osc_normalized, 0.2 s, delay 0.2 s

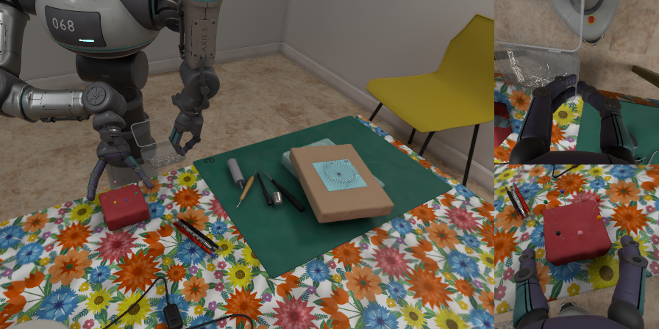R 327 154 28, 72 40 -57, 49 -87 0, 83, tips 0 -51 96, 8 49 97, -8 49 97. L 186 227 26, -1 -22 -97, -64 75 -16, 0, tips 0 4 96, 8 -4 96, -8 -4 96. Camera 732 415 471, -76 -7 -64, -15 99 7

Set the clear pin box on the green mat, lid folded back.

[-0.092, -0.015, 0.061, -0.069, 0.072, 0.171, -1.00, 0.000, 0.000, 0.000, 0.000, 0.000, 0.000, 0.000, 0.000, 0.000, 0.089, 0.080, 0.002, 0.061, -0.072, 0.000, 1.00, 0.000, 0.000, 0.000, 0.000, 0.000, 0.000, 0.000, 0.000, 0.000]
